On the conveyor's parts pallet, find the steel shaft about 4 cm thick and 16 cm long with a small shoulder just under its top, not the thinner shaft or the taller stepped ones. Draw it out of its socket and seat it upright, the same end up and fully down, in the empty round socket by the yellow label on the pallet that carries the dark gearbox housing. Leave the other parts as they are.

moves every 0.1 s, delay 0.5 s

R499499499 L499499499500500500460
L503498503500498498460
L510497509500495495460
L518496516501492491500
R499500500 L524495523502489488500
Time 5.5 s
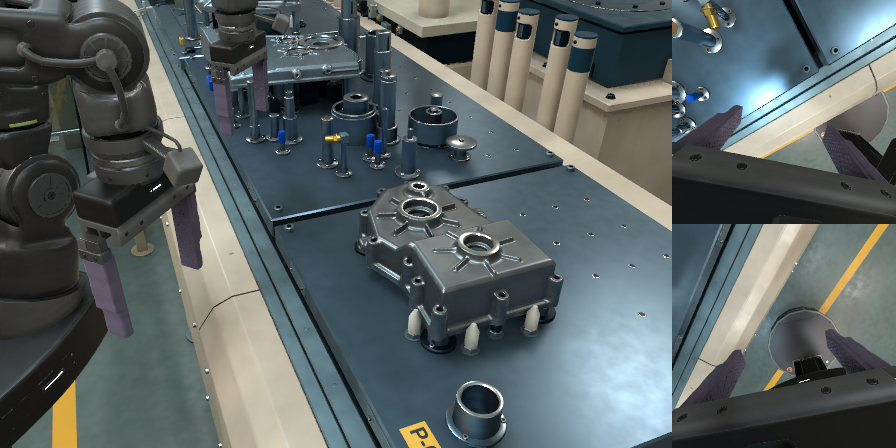C533 R450606376500600500459500409110e369532349 L456614510500600500459500409110e395531453

L528494526501488486500
L529494526501487485500
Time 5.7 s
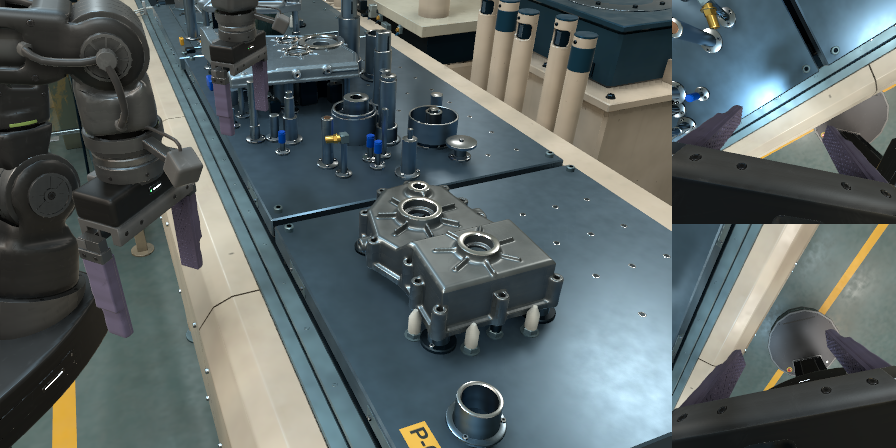C533 R450606376500600500459500409110e370532349 L457614511501600500460500408110e395531454

L529494527502487485500
L529494527502487485462
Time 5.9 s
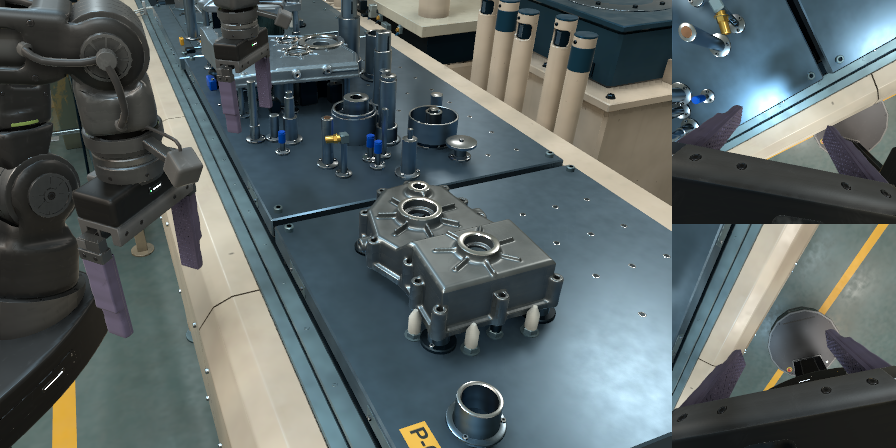C533 R450606376500600500459500409110e370532349 L461614514507600501466503406110e397531455

L529494527502487485500
L529494527502487485500
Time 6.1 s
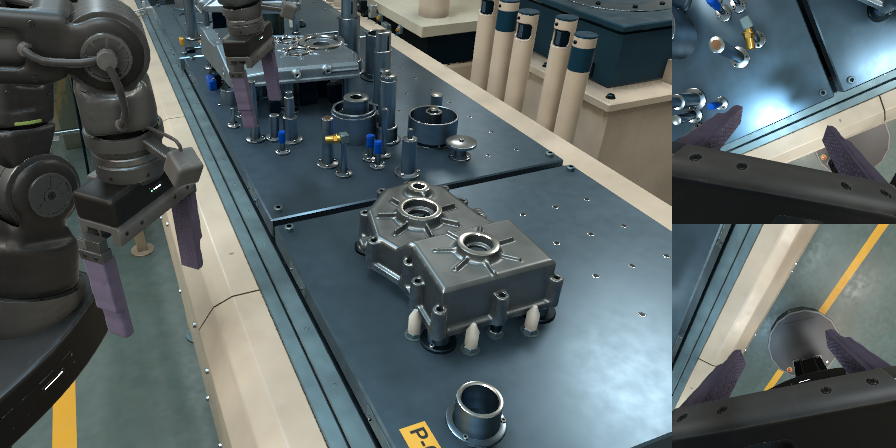C533 R450606376500600500459500409110e370532349 L467612520517599502475506403110e398532458

L529495527501487485500
L529495527501487485500
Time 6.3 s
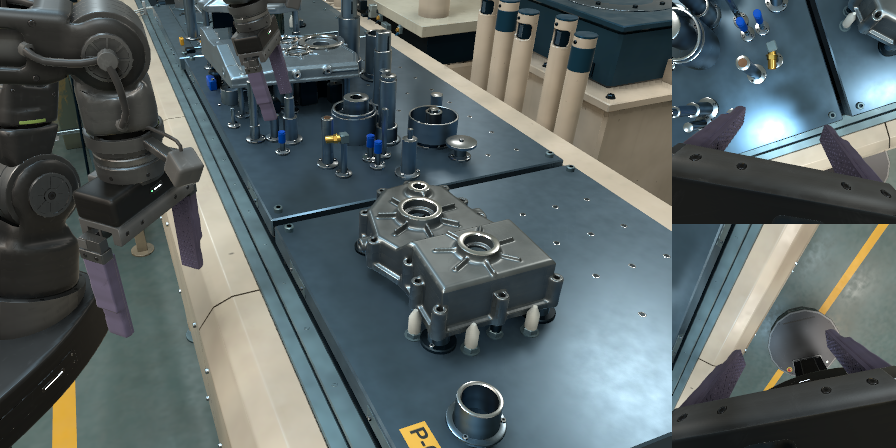C533 R450606376500600500459500409110e370532349 L476611528530595506489510401089e400533460

L529496527502487486500
L529496527502487486500
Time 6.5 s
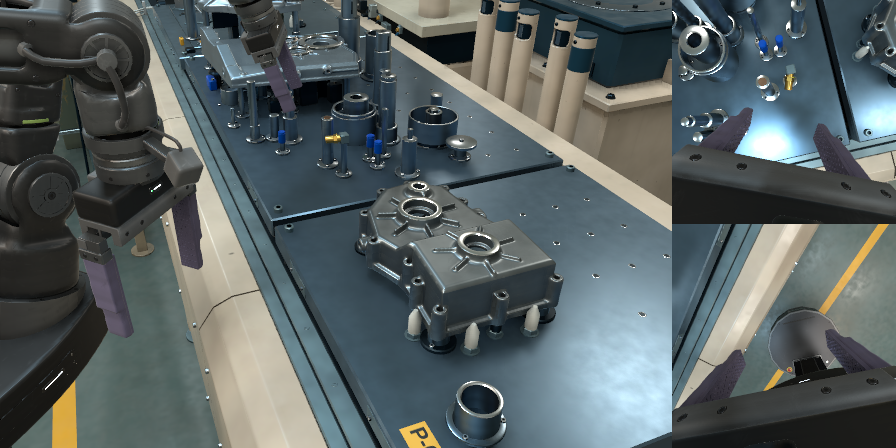C533 R450606376500600500459500409110e370532349 L482610534539592510500511401071e401534462

L529498526502487485500
L528499526502487485500
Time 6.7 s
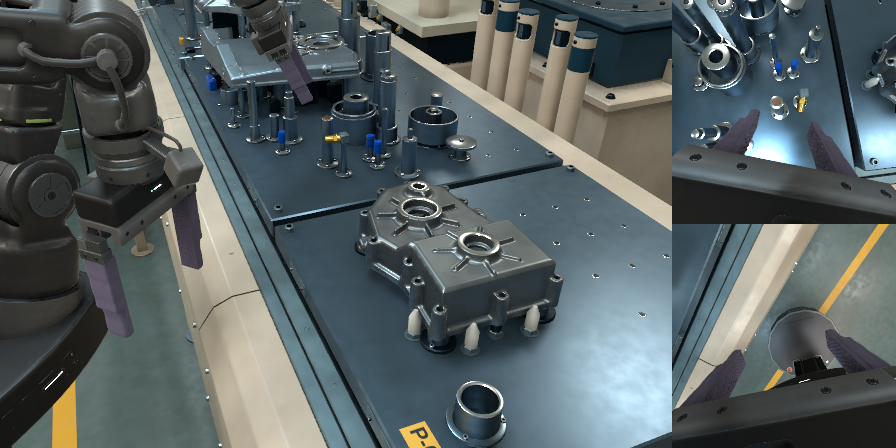C533 R450606376500600500459500409110e370532349 L487610539545588514508511401064e403535465

L528501526502487485500
L529504525502487485500
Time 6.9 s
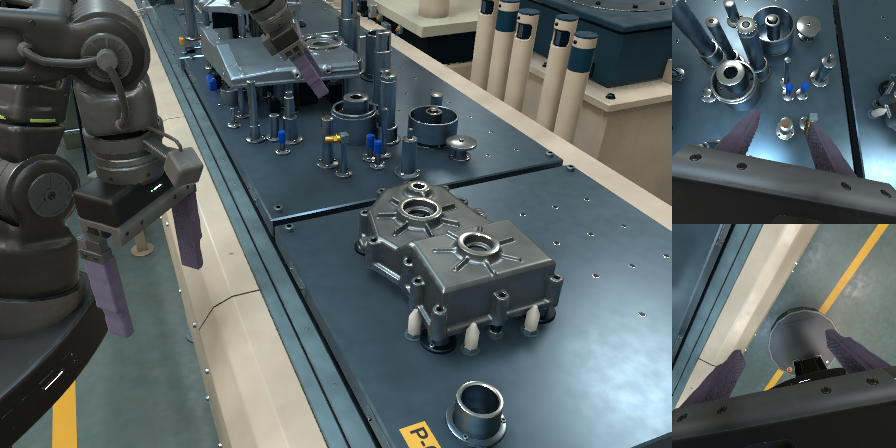C533 R450606376500600500459500409110e370532349 L496609546554582521522510403064e405537467

L525505520502488487500
L518506514501491490500
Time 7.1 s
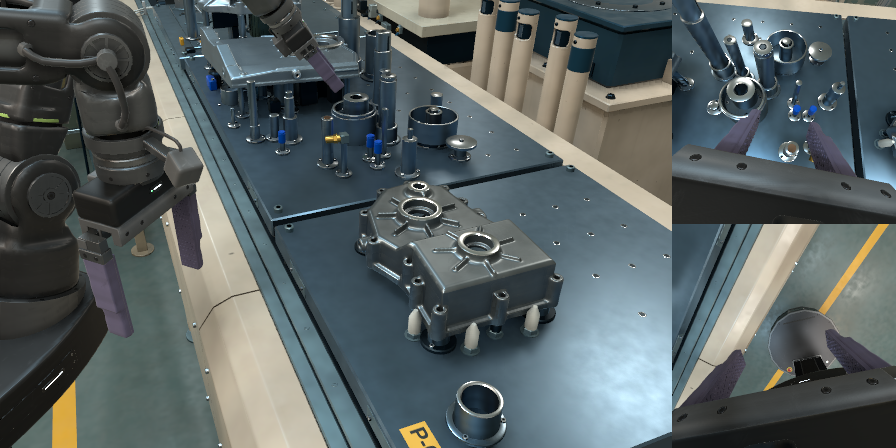C533 R450606376500600500459500409110e370532349 L501609551559577526530509405064e407539470

L510504508501494493500
L503501503
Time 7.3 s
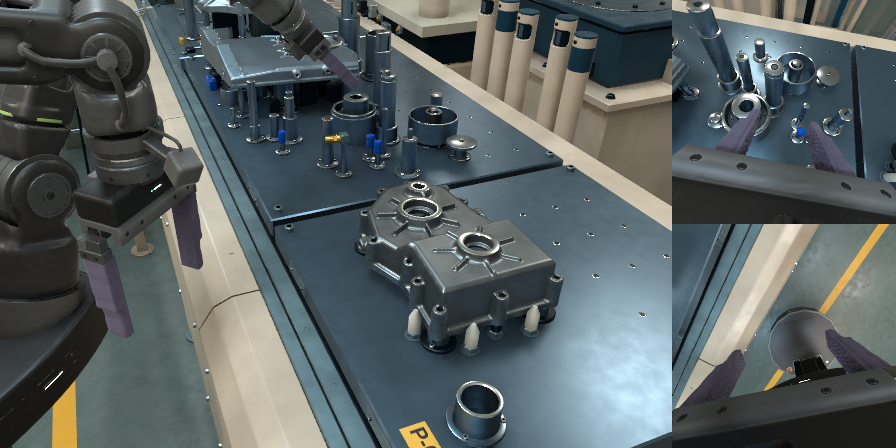C533 R450606376500600500459500409110e369532349 L509610558565568534542505410064e410541473

hold
hold
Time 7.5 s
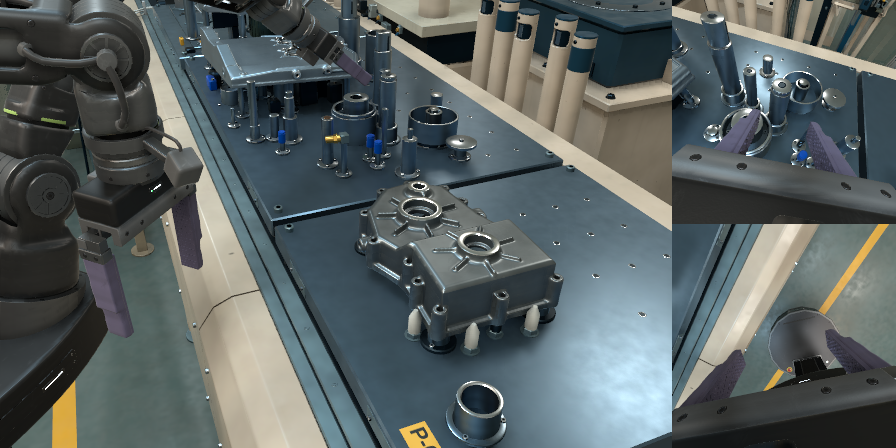C533 R450606376500600500459500409110e369532349 L513611562567563539549502413064e412543475

hold
hold
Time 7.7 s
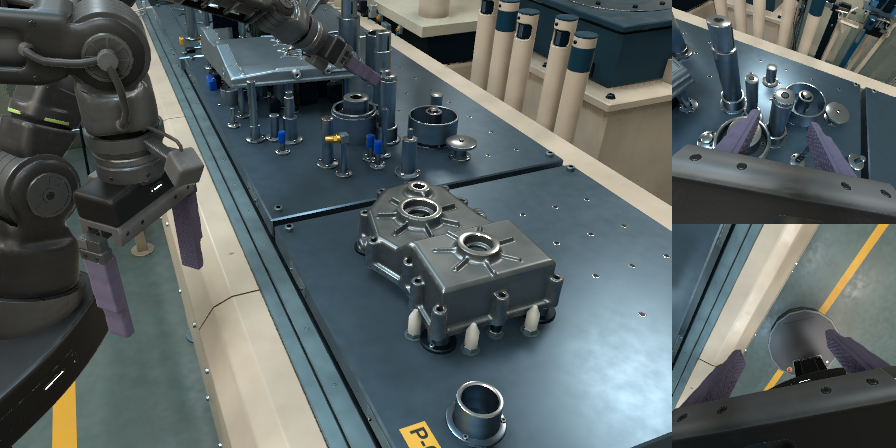C533 R450606376500600500459500409110e369532349 L516612564568560542553500415064e414545477

L499498499
L499497498
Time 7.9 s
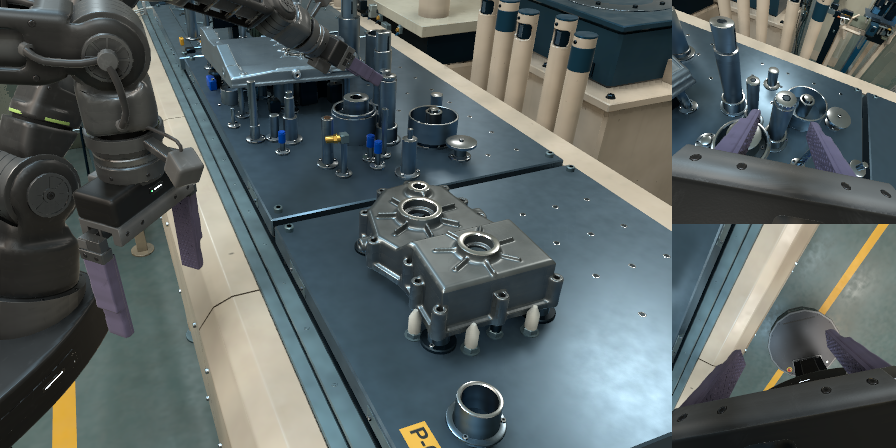C533 R450606376500600500459500409110e369532349 L516612564568559543553500415064e414545477

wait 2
L499499500
L503502502
L508506505
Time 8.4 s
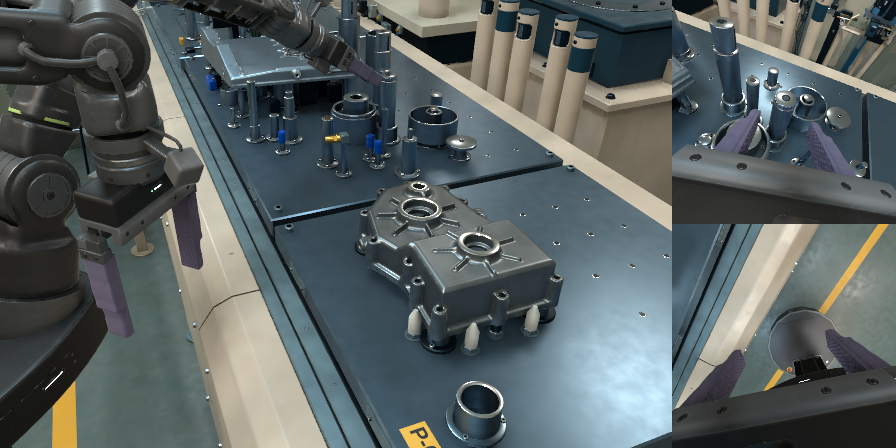C533 R450606376500600500459500409110e370532349 L516612564568559543553500415064e414545477

L513512510
L518516513
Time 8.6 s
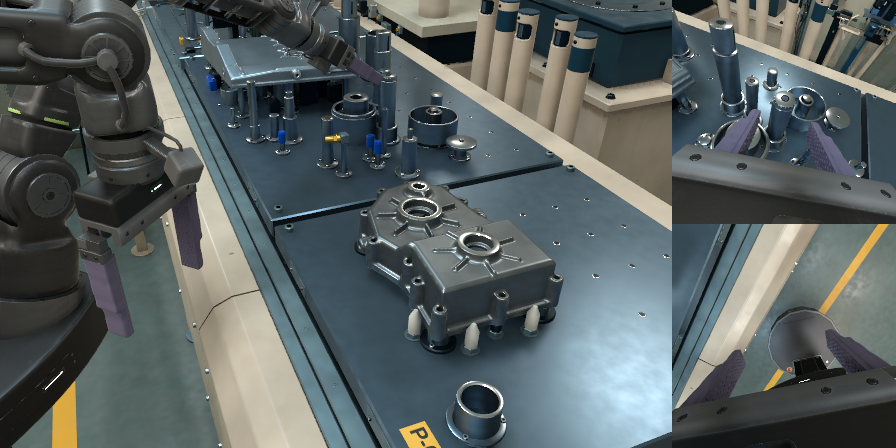C533 R450606376500600500459500409110e370532349 L516612564568559543553500415064e414545476

L520517513
L519515512
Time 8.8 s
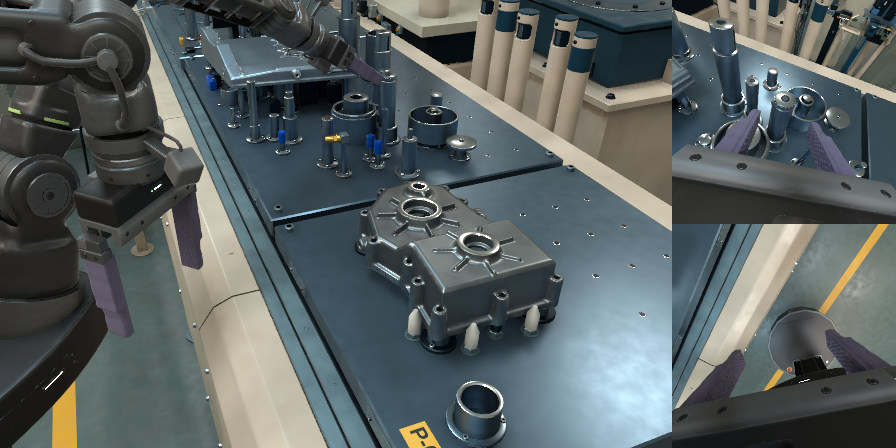C533 R450606376500600500459500409110e370532349 L517612564569559543553500415064e414545477

L515512509
L511509507
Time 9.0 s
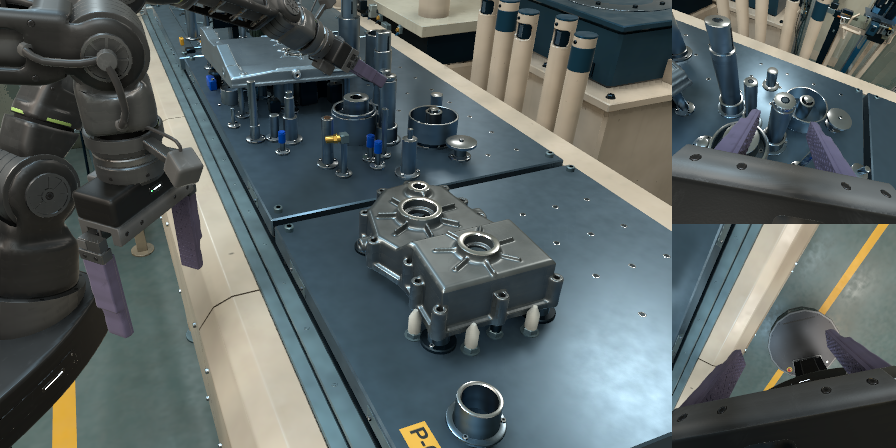C533 R450606376500600500459500409110e369532349 L521616567568559543553500415064e417548480

L508506505
L507505504
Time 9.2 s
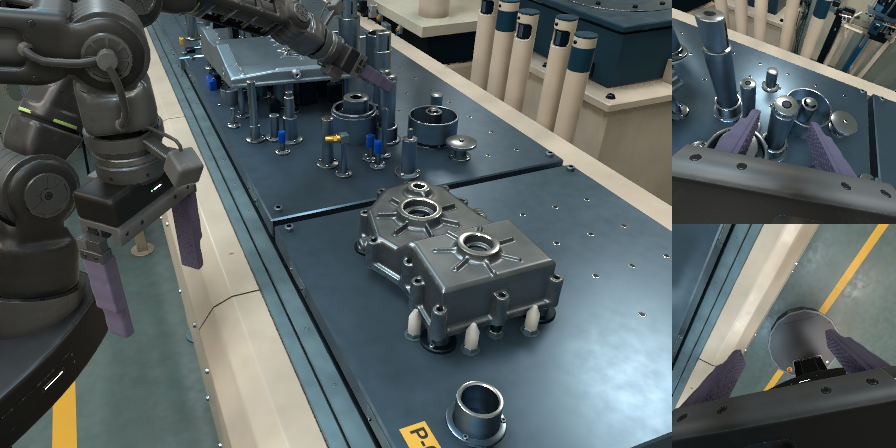C533 R450606376500600500459500409110e369532349 L525620570568559543553500415064e421554483

L503503502
L500500500
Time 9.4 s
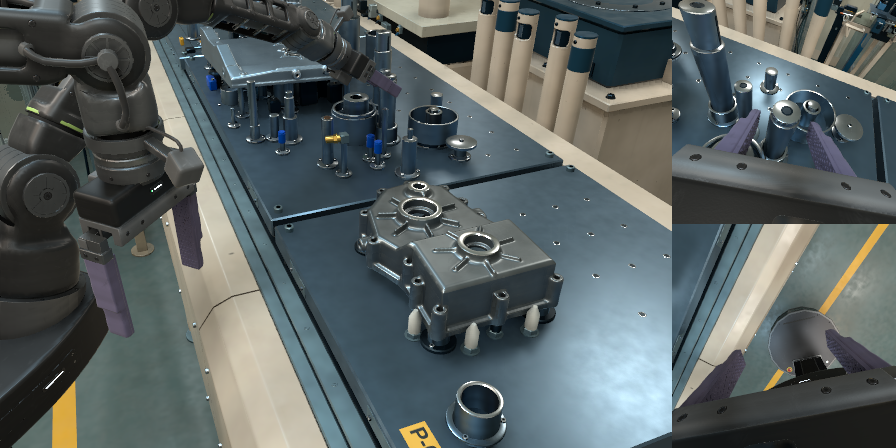C533 R450606376500600500459500409110e369532349 L529623572568559543553500415064e425558485

hold
hold
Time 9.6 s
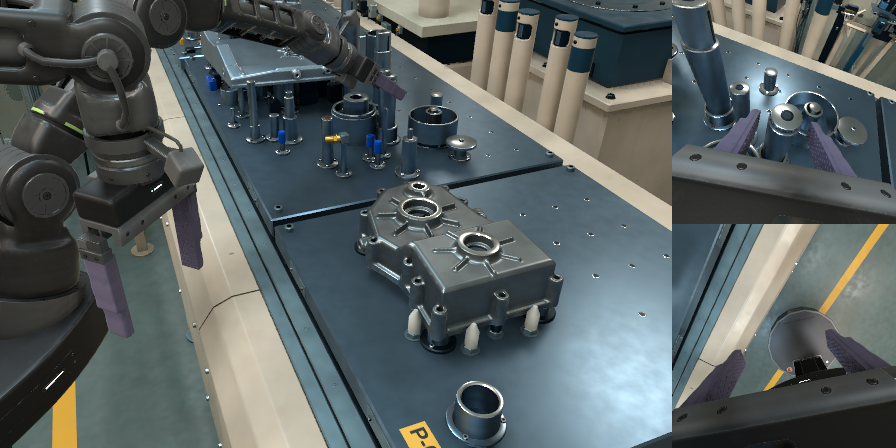C533 R450606376500600500459500409110e369532349 L531625573568559543553500415064e427561486

hold
hold
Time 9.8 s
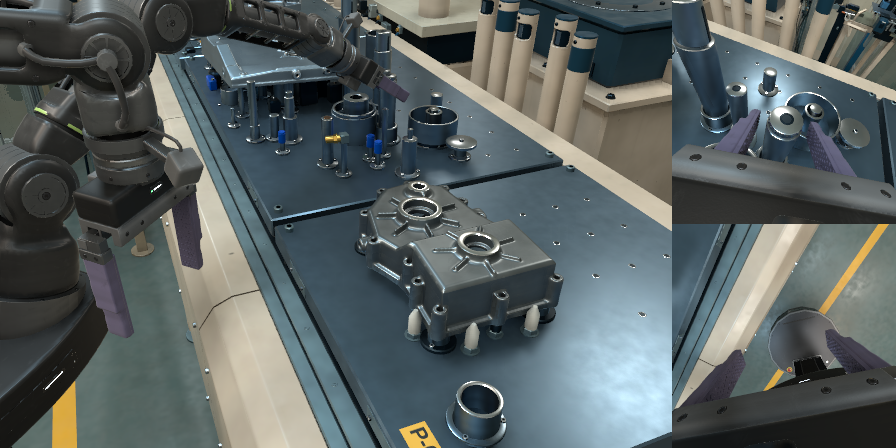C533 R450606376500600500459500409110e369532349 L532626574568559543553500415064e428562486

L498498500
L498498501
hold
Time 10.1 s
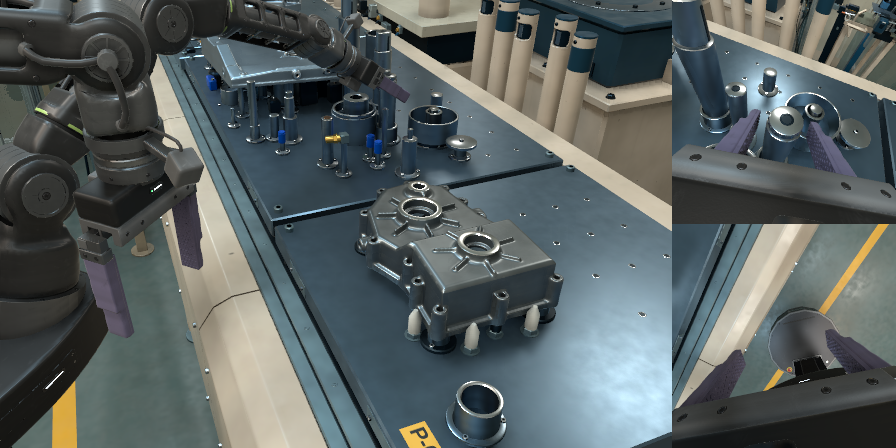C533 R450606376500600500459500409110e369532349 L532626574568559543553500415064e428562486

hold
L498499499
hold
L498498499500500500460
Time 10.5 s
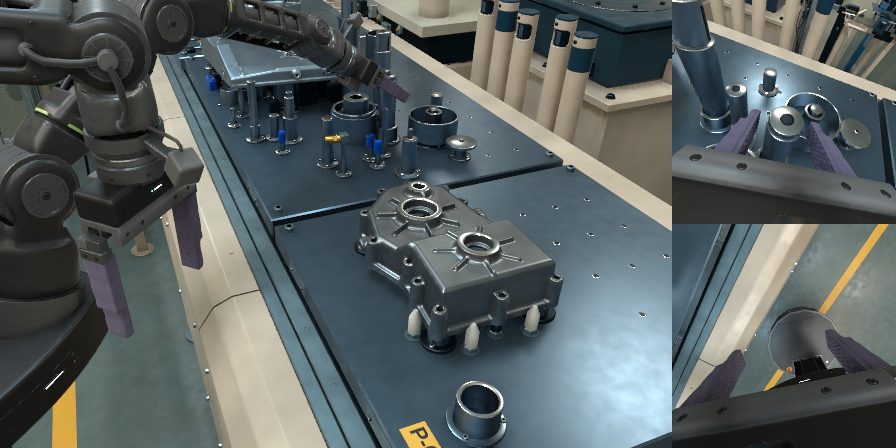C533 R450606376500600500459500409110e369532349 L532626574568559543553500415064e428562487

L499498499500500500460
L499499499500500500460
hold
L499499500500500500460
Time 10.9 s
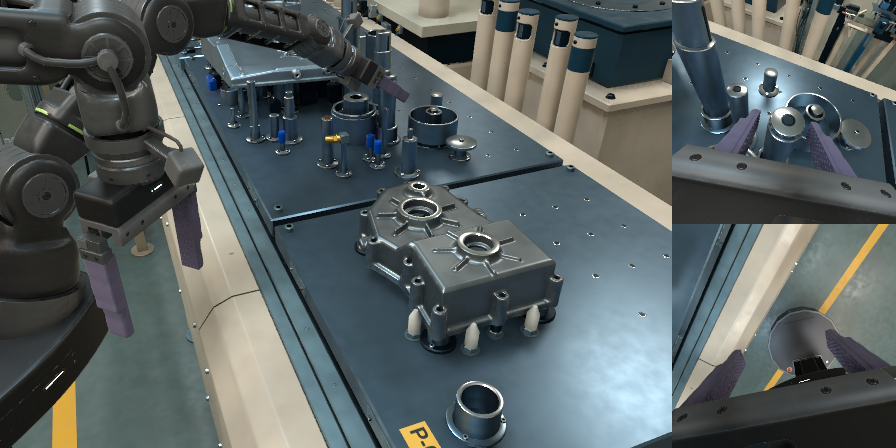C533 R450606376500600500459500409110e369532349 L532626574568559543553500415064e428562487

L499498500500500500460
L498498499500500500460
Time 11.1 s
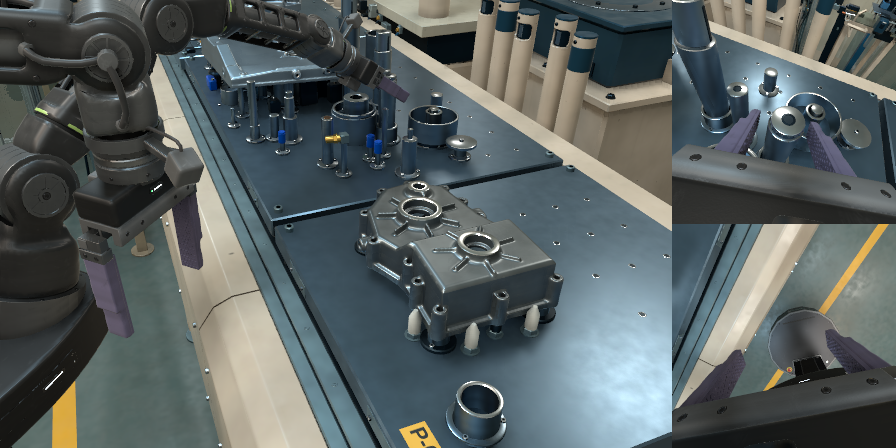C533 R450606376500600500459500409110e369532349 L532626574568559543553500415064e428562486

L499498499500500500463
hold
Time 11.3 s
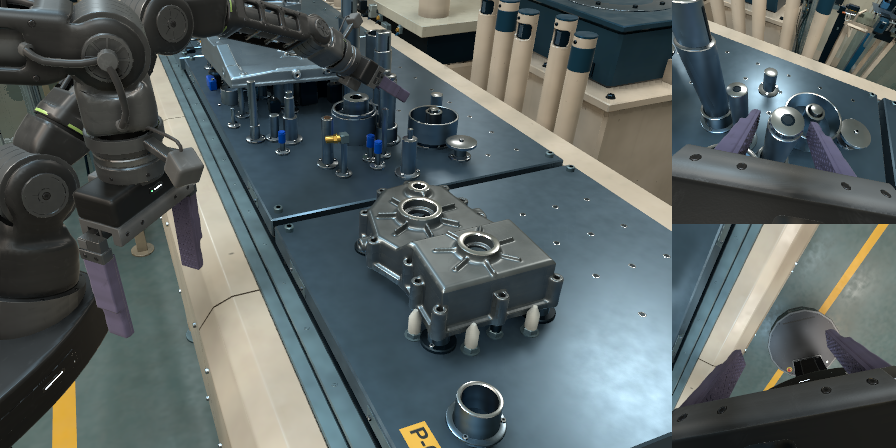C533 R450606376500600500459500409110e369532349 L532626574568559543553500415057e428562486

hold
L499495499
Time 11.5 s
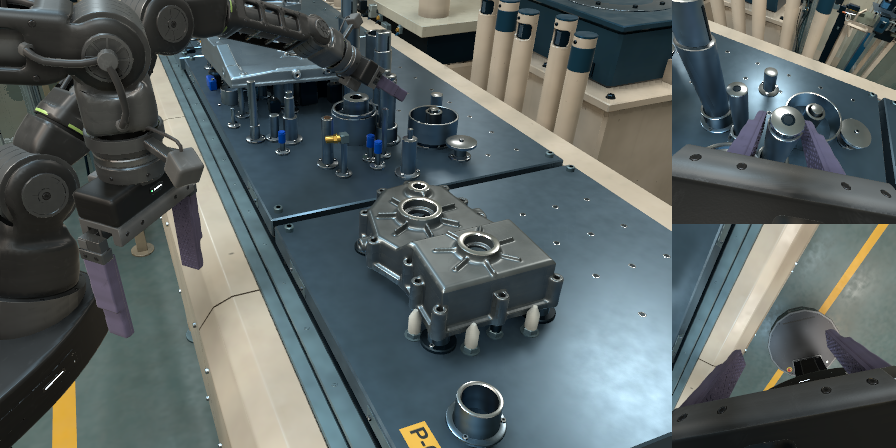C533 R450606376500600500459500409110e369532349 L532626575568559543553500415037e428563487

L498488499
L498481498
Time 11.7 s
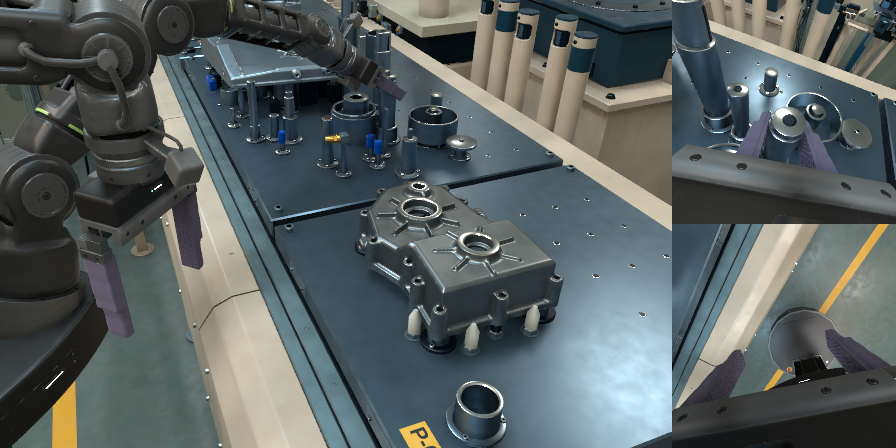C533 R450606376500600500459500409110e369532349 L532626575568559543553500415037e428563487

L499472499
L498468499501500498500
L497469499
L497463499
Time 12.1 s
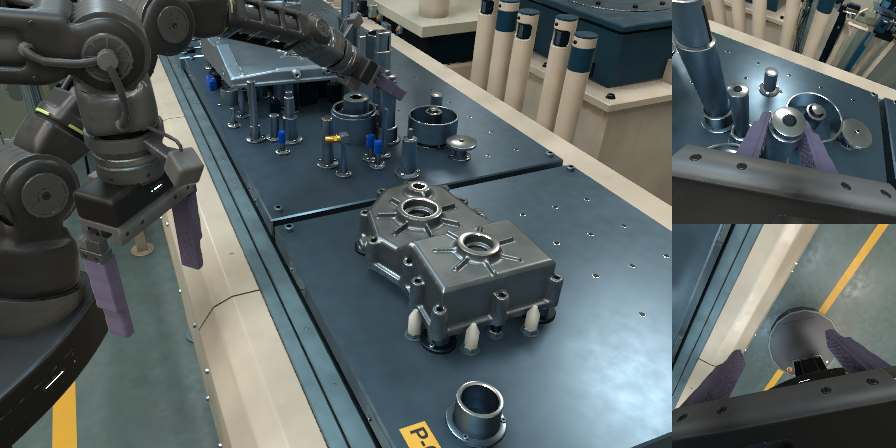C533 R450606376500600500459500409110e369532349 L532626575568560543553500415037e428562486

L498456499
L497452499
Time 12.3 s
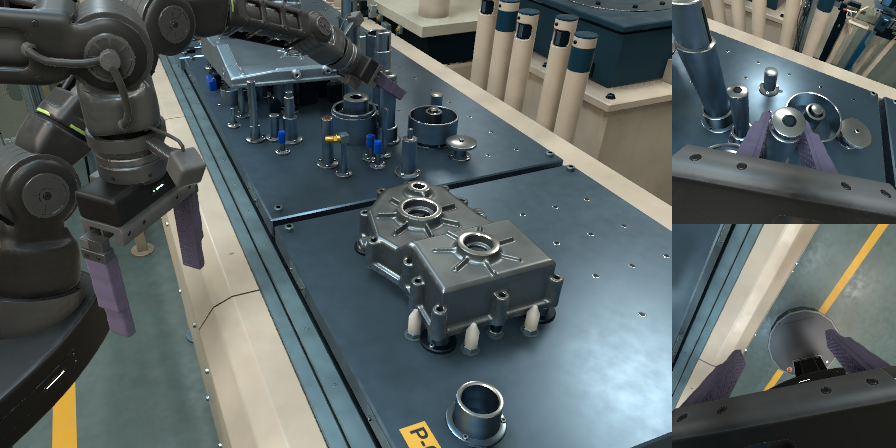C533 R450606376500600500459500409110e369532348 L532622574568560543553500415037e428561485

L497454499
L498460500
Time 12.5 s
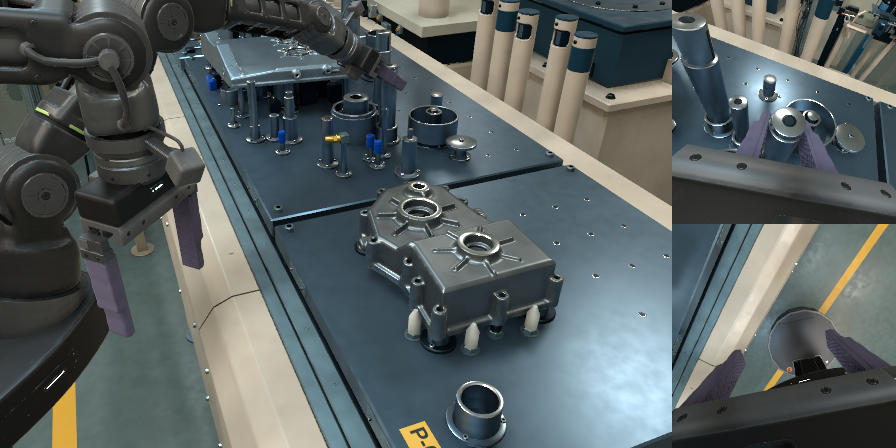C533 R450606376500600500459500409110e369532348 L532617574568559543553500415037e428560484

L499470499
L498481499
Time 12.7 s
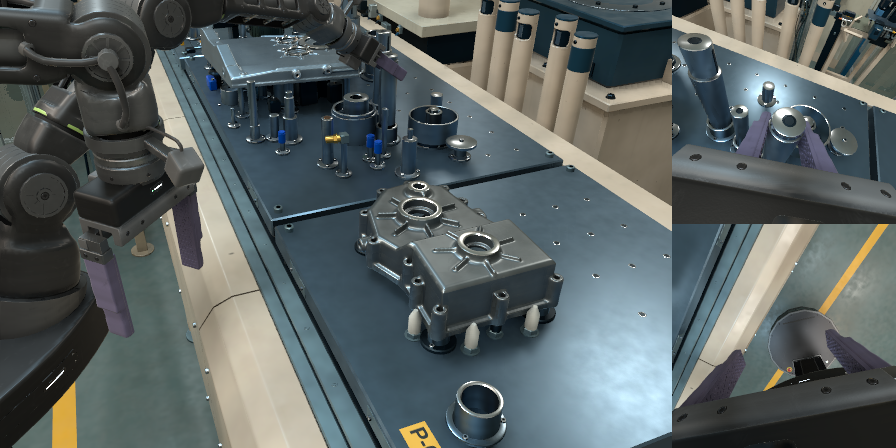C533 R450606376500600500459500409110e369532348 L532610574568559542553500415037e428558483

hold
hold
